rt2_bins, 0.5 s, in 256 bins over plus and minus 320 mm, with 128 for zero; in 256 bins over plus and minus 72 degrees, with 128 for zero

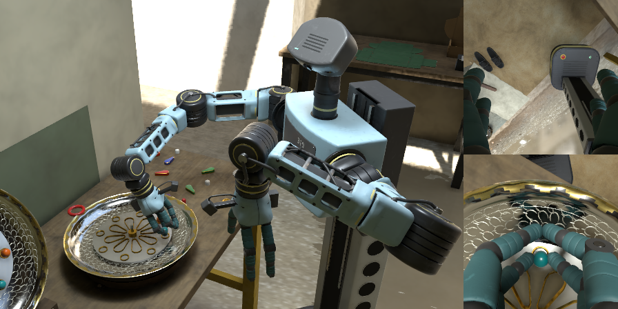R 460 -71 99, -43 8 -90, 18 98 0, 0, tips 19 -5 130, 19 9 129, -19 14 131, -19 -15 131. L 352 325 334, 0 0 -100, 0 -100 0, 112, tips 19 66 131, 19 -66 131, -19 -66 131, -19 66 131. Base. Camera 567 944 919, -24 -83 -50, -96 27 1

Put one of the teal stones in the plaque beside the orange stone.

0 128 128 123 128 128 128 255 128 132 126 128 123 125 128 123 125 128 133 125 128 128 128 128 128 128 0 128 128 128 128 128 128 128 128 128 128 128 128 128 128 128
